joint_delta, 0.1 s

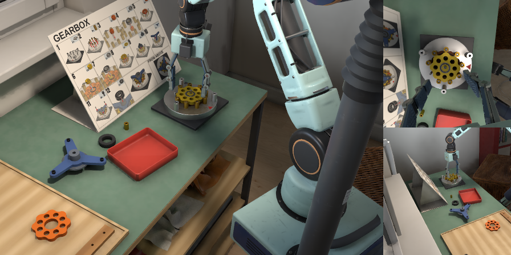R joints 4 37 -8 90 7 53 41, 567 -89 93, 1 1 -100, -83 -56 -1, 86. Torso joints 272. Base. Camera -346 660 903, 59 -50 -63, -62 -78 4

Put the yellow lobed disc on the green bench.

R496505495499499499514500 B500500500
